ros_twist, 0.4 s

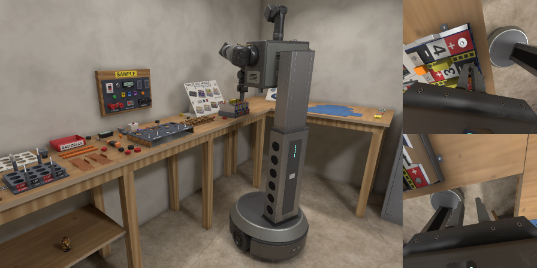R 501 -290 1033, 0 0 -100, 38 -92 0, 27. L 493 -84 975, 0 0 -100, -99 12 0, 9. Base. Camera -1140 1154 1321, 84 -44 -30, -46 -89 0

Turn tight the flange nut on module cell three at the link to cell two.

right_twist: {linear: {x: 0.000, y: 0.000, z: 0.000}, angular: {x: 0.00, y: 0.00, z: 0.00}}
right_gripper: {position: 0.027}
left_twist: {linear: {x: 0.000, y: 0.002, z: 0.000}, angular: {x: 0.00, y: 0.00, z: 0.00}}
left_gripper: {position: 0.024}
cmd_vel: {linear: {x: 0.000, y: 0.000}, angular: {z: 0.000}}
